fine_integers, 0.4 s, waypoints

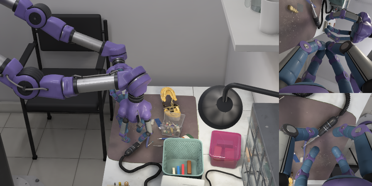R 694 -430 85, -7 6 -100, -70 71 9, 54, tips 0 -37 179, 37 0 179, 0 37 179, -37 0 179. L 681 -237 126, -2 -95 -30, 82 -19 54, 5, tips 0 12 180, 12 0 179, 0 -12 180, -12 0 180. Camera 533 -1718 1186, 12 81 -57, 99 -16 -2
69399,-42993,8521,11839,-28620,-1226,5403,0,-3667,17894,3658,-25,17877,-24,3696,17916,-3693,0,17886,68055,-23669,12635,17203,8780,-6759,480,0,1214,18003,1196,26,17939,30,-1226,18026,-1207,-13,17993

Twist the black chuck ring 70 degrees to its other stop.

70436,-42391,8506,10809,-29124,-1202,5447,0,-3685,17899,3651,-51,17854,-25,3699,17900,-3681,-8,17890,68062,-23652,12639,17202,8777,-6762,0,0,908,17914,1005,24,17841,9,-922,17886,-965,23,17864
